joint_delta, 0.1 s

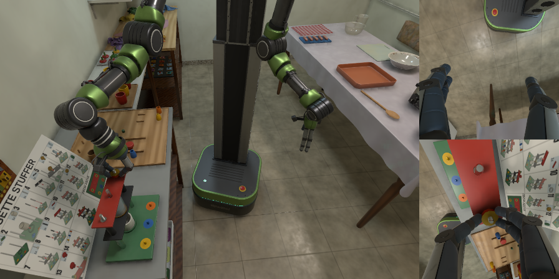R joints 4 45 42 27 -95 75, 706 -246 231, 3 -20 -98, 20 -96 20, 20, tips 0 -19 145, 12 18 147, -12 17 147. L joints 47 -18 90 -28 -100 -45, 170 390 24, 0 0 -100, -100 0 0, 126, tips 0 75 145, 12 -74 147, -12 -74 147. Torso joints 816. Base. Camera 1054 168 809, -68 -20 -70, -26 97 -2

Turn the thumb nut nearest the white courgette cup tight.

R502452587503648845485t500512496i500492498m500492498 B500500500
